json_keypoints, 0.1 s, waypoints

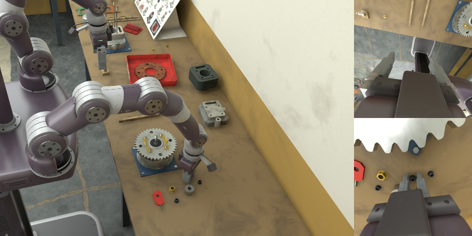R 525 -180 16, -1 1 -100, 77 64 0, 22. L 285 221 311, 1 1 -100, -1 -100 -1, 94. Base. Camera 88 -1007 1199, 29 66 -69, 94 -32 9
{"right": {"points": [525.6, -181.0, 136.3, 508.5, -193.6, 16.3, 540.6, -166.9, 16.2]}, "left": {"points": [283.8, 219.9, 431.2, 284.2, 163.8, 310.8, 285.1, 277.8, 311.6]}, "base": [0.0, 0.0, 0.000]}

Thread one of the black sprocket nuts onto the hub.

{"right": {"points": [525.6, -182.1, 137.1, 517.2, -187.1, 17.1, 532.7, -174.4, 17.2]}, "left": {"points": [285.0, 221.1, 431.0, 284.9, 164.1, 311.0, 285.0, 278.1, 311.0]}, "base": [0.0, 0.2, 0.000]}
